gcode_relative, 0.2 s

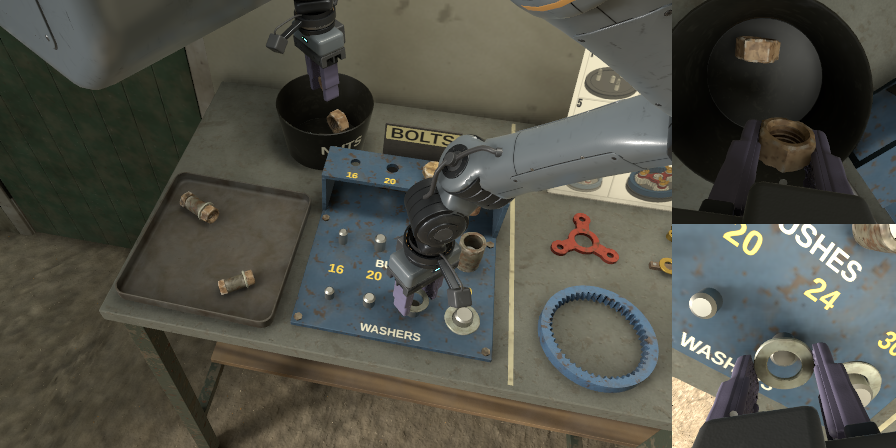R 236 -201 55, 0 0 -100, 97 -25 0, 44. L 423 169 156, 3 -10 -99, -25 -96 9, 35. Base. Camera -185 -409 804, 46 42 -78, 67 -74 1

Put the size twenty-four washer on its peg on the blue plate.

T1 G91 G1 X0.0 Y0.0 Z0.0 A0.0 B0.0 C0.0 S33.6
T2 G91 G1 X13.1 Y5.3 Z-2.7 A4.2 B0.9 C3.6 S25.5
